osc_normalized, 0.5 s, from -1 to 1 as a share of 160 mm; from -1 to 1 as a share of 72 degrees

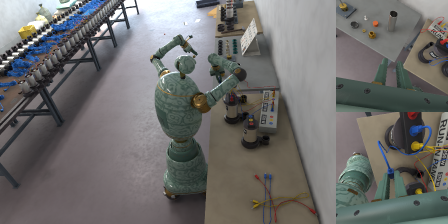R 417 -23 287, 16 -8 -98, 78 -59 18, 12. L 455 347 387, 60 -22 -77, -34 -94 1, 20. Base. Camera -683 -1455 1428, 31 73 -61, 85 -50 -17

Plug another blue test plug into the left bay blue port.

[0.145, -0.324, 0.005, 0.071, -0.049, -0.152, 1.00, 0.000, 0.000, 0.000, 0.000, 0.000, 0.000, 0.64, -0.001, 0.002, -0.001]
